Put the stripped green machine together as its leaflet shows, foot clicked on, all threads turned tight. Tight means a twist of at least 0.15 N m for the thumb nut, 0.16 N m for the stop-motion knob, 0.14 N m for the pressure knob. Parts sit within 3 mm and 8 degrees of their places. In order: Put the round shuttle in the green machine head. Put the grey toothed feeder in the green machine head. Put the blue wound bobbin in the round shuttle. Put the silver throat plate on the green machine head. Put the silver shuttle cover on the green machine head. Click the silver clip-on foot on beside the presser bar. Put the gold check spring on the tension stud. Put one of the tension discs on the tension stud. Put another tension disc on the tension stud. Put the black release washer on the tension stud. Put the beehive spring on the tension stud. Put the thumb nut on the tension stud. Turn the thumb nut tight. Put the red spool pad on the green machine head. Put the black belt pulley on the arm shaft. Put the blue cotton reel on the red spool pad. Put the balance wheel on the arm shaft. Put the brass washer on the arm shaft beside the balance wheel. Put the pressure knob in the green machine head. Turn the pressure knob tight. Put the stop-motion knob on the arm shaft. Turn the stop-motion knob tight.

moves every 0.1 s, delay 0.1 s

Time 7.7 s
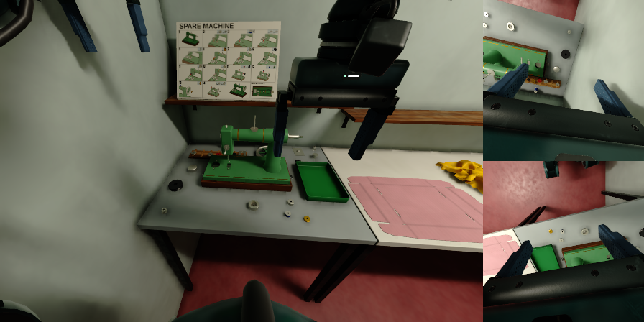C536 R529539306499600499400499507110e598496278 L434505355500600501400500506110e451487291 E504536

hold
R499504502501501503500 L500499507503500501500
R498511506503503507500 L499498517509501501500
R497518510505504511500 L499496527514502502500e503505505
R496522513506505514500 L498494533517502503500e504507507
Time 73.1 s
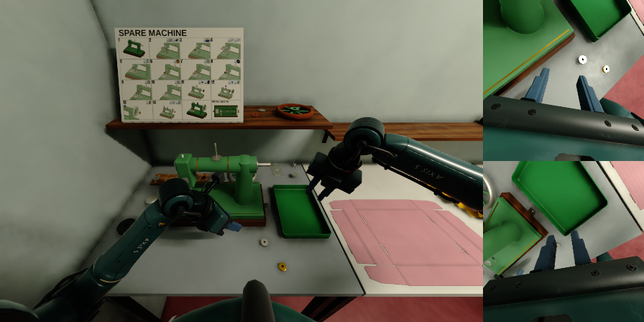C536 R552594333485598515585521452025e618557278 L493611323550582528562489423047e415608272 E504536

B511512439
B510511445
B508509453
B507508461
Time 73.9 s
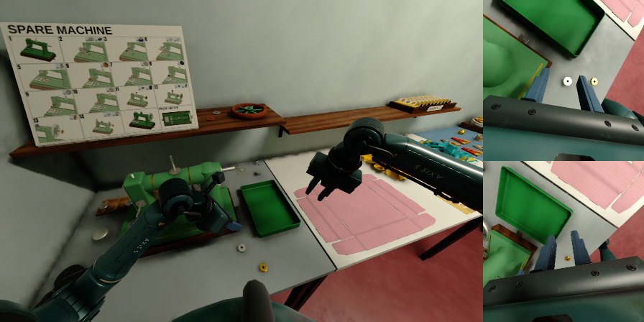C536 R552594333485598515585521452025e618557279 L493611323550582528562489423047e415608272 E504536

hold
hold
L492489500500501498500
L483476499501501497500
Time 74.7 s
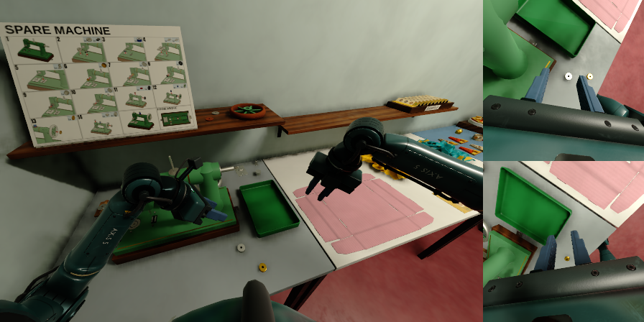C536 R552594333485598515585521452025e618557279 L484598323556578528560485422047e408604273 E504536

L464461500503500495500e481489497
L462463501504499494500e480489494
L459467503505498495500e480490490
L457471506506497495500e474487484
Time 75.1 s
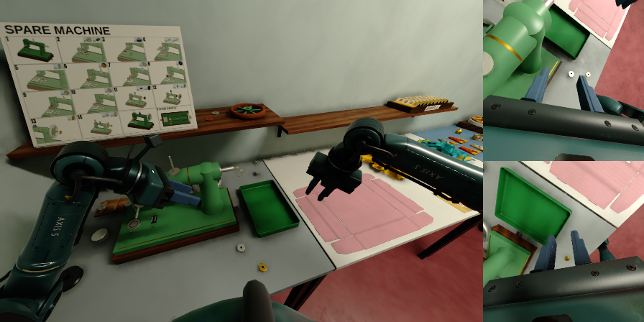C536 R552594333485598515585521452025e618557278 L466579323563570533559485421047e399599271 E504536

L455477509507496496500e472486477
L452481512508496496500
L450485513509495497500
L449489514509495498500
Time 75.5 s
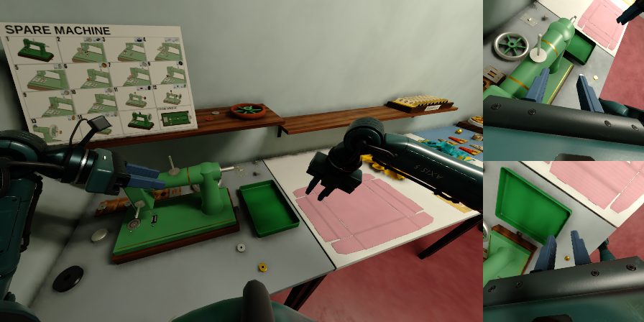C536 R552594333485598515585521452025e618557279 L447569326565562544562490423047e389595263 E504536

L449494514508495498500
L448498514508495499530e504508489
L448504514508496500500
L449509514508496500500
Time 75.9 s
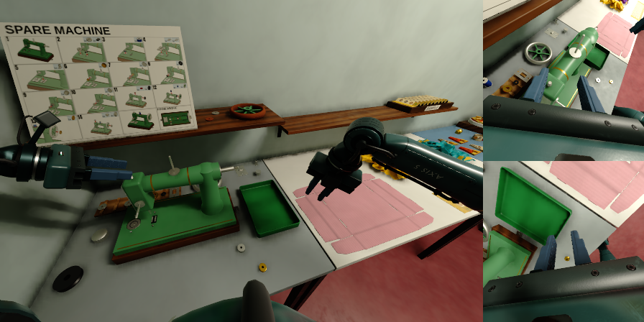C536 R552594333485598515585521452025e618557279 L425566332563554556568498426054e389597256 E504536

L452519515508497501500
L459528516507498502500
L471537519506500503500
L482544520505502503500
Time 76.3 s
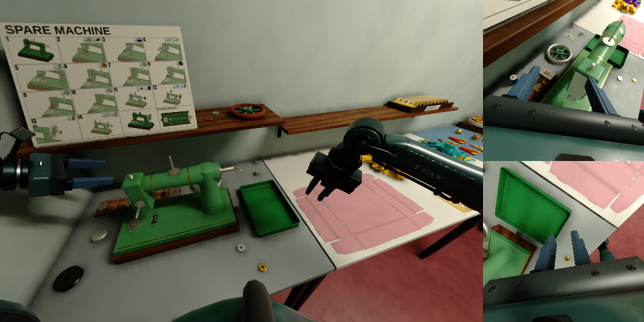C536 R552594333485598515585521452025e618557279 L406575338560548563570507429077e391600252 E504536

L491548521503503502500e514512501
L498548522502505502500e513509506
L503547525501507502500e510505512
L508544527500508501500e507500519
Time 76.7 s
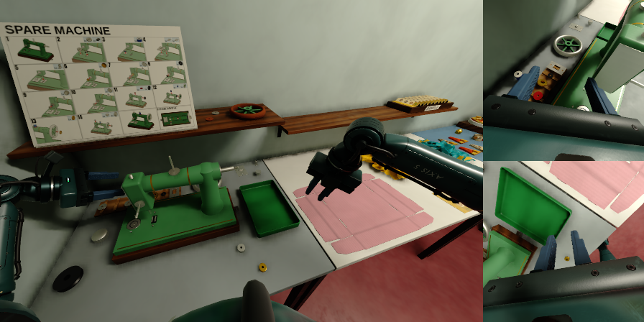C536 R552594333485598515585521452025e618557279 L402595347563547562565512425077e396604252 E504536

L513539531498510501500e505495529
L518534535496512501500e504488540
L521530537494514501500e506482548
L523528535493514501500e509478552
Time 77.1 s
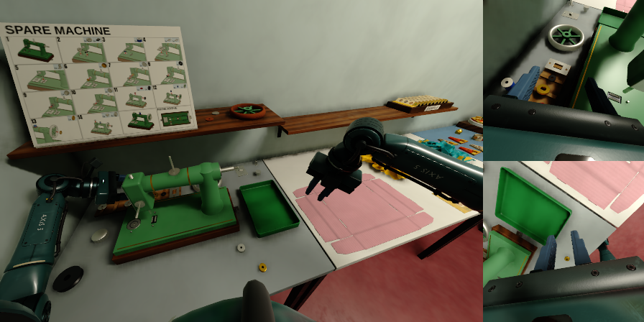C536 R552594333485598515585521452025e618557279 L407610359570550551554510416077e399602264 E504536

L524528531493514502500e513475551
L522527523494512502500
L518525514495509501500
L514521508497506501500
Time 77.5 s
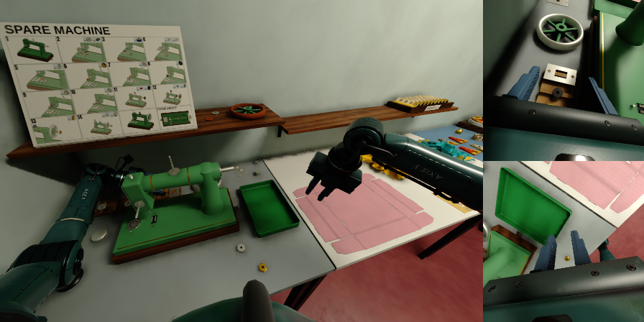C536 R552594333485598515585521452025e618557278 L417622372578555531535503407077e403592285 E504536

L508513503498503501500
hold
L500501500500500500500
hold
